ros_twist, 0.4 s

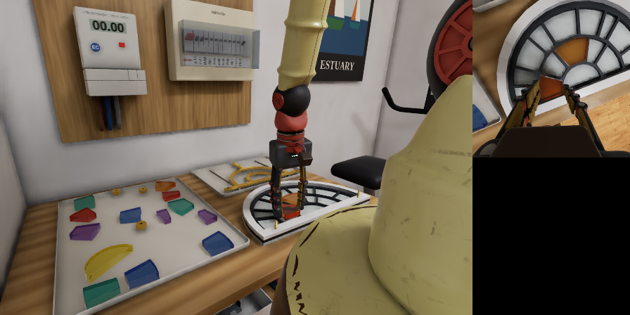R 334 -304 49, 1 -12 -99, -64 -77 9, 52. Base. Camera 92 251 361, 57 -76 -30, -80 -60 0

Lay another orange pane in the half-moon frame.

twist: {linear: {x: 0.004, y: 0.000, z: 0.000}, angular: {x: 0.00, y: 0.00, z: 0.00}}
gripper: {position: 0.047}
cmd_vel: {linear: {x: 0.000, y: 0.000}, angular: {z: 0.000}}
